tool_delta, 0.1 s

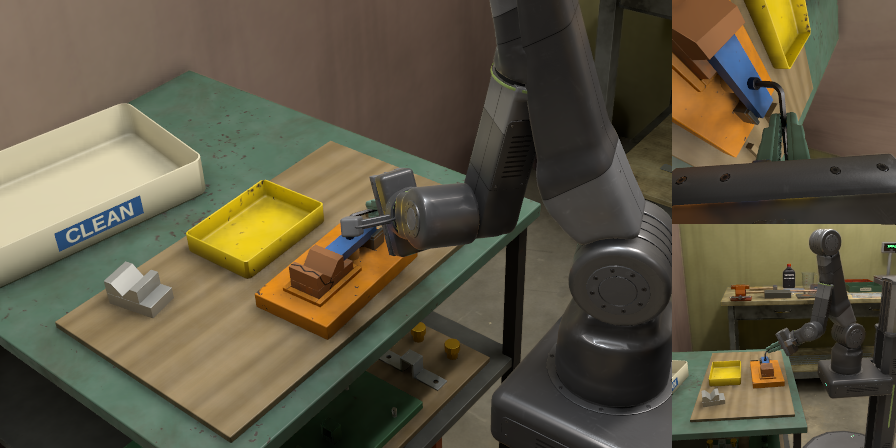R 0 830 1182, -33 49 80, -19 -87 46, 5. Base. Camera 939, -4 58 81, 100 7 0

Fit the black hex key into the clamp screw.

R500499500500500500511 B500500500
